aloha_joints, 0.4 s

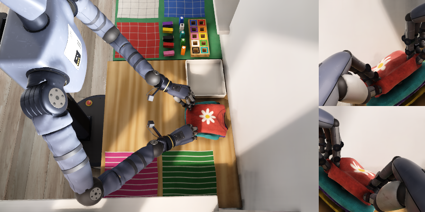R joints 28 53 -65 93 113 14 -46, 566 -196 858, 47 37 -80, 78 25 58, 1, tips 15 37 125, 17 54 127, 3 52 126, -13 49 122, -28 51 110. L joints 20 8 -54 84 -32 -29 67, 566 -87 858, 48 -36 -80, -78 24 -58, 2, tips 18 -38 125, 26 -54 127, 6 -55 128, -13 -49 122, -28 -51 109. Torso joints 775. Base. Camera 403 -534 1985, 2 37 -93, 100 -3 1
[0.357, 0.148, -0.934, 1.461, -0.556, -0.499, 1.167, 0.02, 0.018, -0.038, 0.125, 0.026, -0.054, 0.127, 0.006, -0.055, 0.128, -0.013, -0.049, 0.122, -0.028, -0.051, 0.109, 0.487, 0.918, -1.139, 1.625, 1.974, 0.249, -0.804, 0.01, 0.015, 0.037, 0.125, 0.017, 0.054, 0.127, 0.003, 0.052, 0.126, -0.013, 0.049, 0.122, -0.028, 0.051, 0.110, 0.775, 0.000, 0.000, 0.000]

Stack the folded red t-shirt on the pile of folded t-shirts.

[0.383, 0.157, -0.955, 1.468, -0.491, -0.533, 1.144, 0.42, 0.015, -0.019, 0.124, 0.021, -0.074, 0.125, 0.004, -0.073, 0.124, -0.013, -0.073, 0.122, -0.028, -0.073, 0.109, 0.543, 0.935, -1.203, 1.637, 2.092, 0.257, -0.878, 0.42, 0.015, 0.019, 0.125, 0.021, 0.073, 0.126, 0.004, 0.074, 0.125, -0.013, 0.073, 0.122, -0.028, 0.073, 0.110, 0.775, 0.000, 0.000, 0.000]
